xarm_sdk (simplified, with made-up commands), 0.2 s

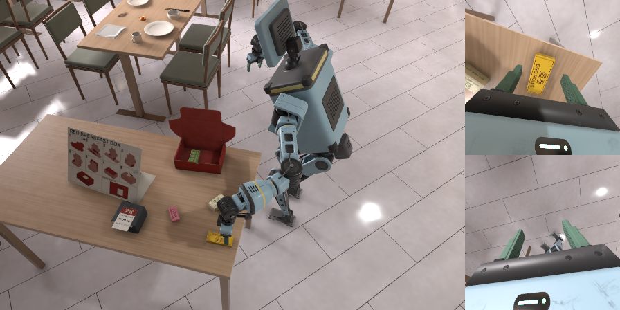R 445 -300 152, 15 -12 -98, -56 -83 2, 76. L 102 810 79, 0 1 -100, -28 96 1, 78. Base. Camera -216 1431 1410, 28 -59 -76, -91 -43 0
right.set_servo_cartesian([445.2, -299.8, 152.1, 179.1, -10.8, -33.9])
right.set_gripper_position(589)
left.set_servo_cartesian([101.6, 809.9, 78.6, 179.5, 0.2, -163.9])
left.set_gripper_position(603)
base.move(0.0, 0.0, 0.0)

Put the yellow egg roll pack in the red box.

right.set_servo_cartesian([443.4, -297.4, 153.9, 179.1, -11.0, -33.8])
left.set_servo_cartesian([99.8, 811.8, 76.6, 179.7, 0.2, -163.8])
base.move(-14.7, 15.7, -3.1)
